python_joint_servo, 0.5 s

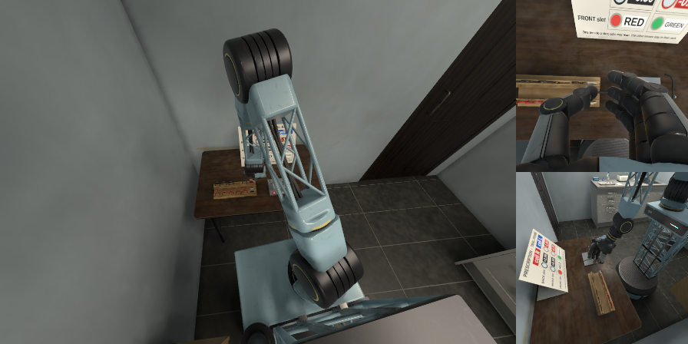R joints -19 40 -8 131 24 -20 87, 655 65 190, 49 -11 -86, -14 -99 4, 16, tips 0 -20 175, 30 17 177, 0 20 178, -30 17 177. Torso joints 598. Camera 14 187 1022, 61 -13 -79, -21 -98 0
arm.servo_j([-0.325, 0.691, -0.137, 2.291, 0.410, -0.344, 1.514])
arm.gripper.move(0.016)
arm.move_thumb(0.000, -0.020, 0.175)
arm.move_index(0.030, 0.017, 0.177)
arm.move_middle(0.000, 0.020, 0.178)
arm.move_ring(-0.030, 0.017, 0.177)
torso.move(0.598)

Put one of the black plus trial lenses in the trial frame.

arm.servo_j([-0.011, 0.672, -0.062, 2.396, 0.123, -0.441, 1.542])
arm.gripper.move(0.001)
arm.move_thumb(0.000, -0.018, 0.175)
arm.move_middle(0.000, 0.016, 0.177)
